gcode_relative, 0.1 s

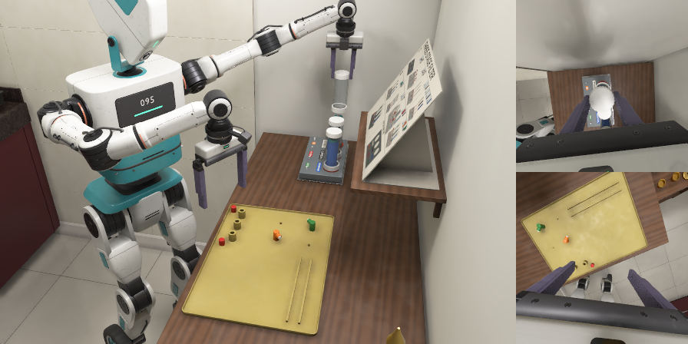R 508 -15 252, 0 0 -100, 0 -100 0, 128. L 322 741 336, -8 12 -99, 81 58 0, 56. Base. Camera 1353 -687 985, -62 58 -53, 69 72 -1

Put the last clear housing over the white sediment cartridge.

T2 G91 G1 X-0.8 Y0.1 Z-4.2 A0.0 B0.0 C0.0 S45.6
